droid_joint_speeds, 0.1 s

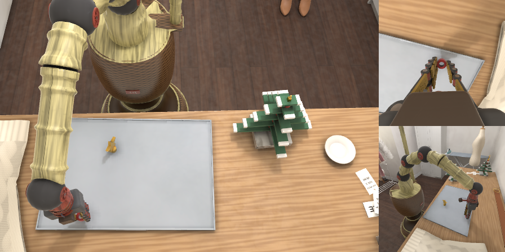R joints 9 38 19 60 0 62 -24, 764 -114 61, 1 0 -100, 26 -97 0, 25. Torso joints 148. Base. Camera 955 174 1080, -43 5 -90, 3 100 4

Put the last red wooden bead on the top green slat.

[-0.23, -0.39, 0.09, 0.34, 0.01, -0.06, 0.14, 0.99, 0.000, 0.000, 0.000, 0.00]
